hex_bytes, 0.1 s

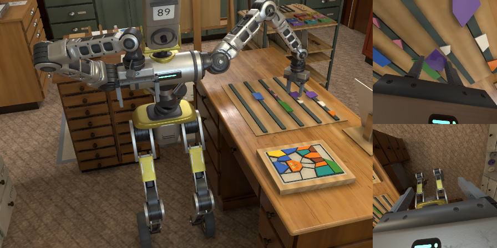R -185 579 1064, 0 100 0, -98 0 -22, 110. L 488 859 1590, 0 100 1, 75 1 -66, 52. Base. Camera 931, -3 54 84, 100 5 0

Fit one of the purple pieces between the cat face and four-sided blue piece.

8008008008008008000006DD8DF7FB8027FE7C48FE800800800
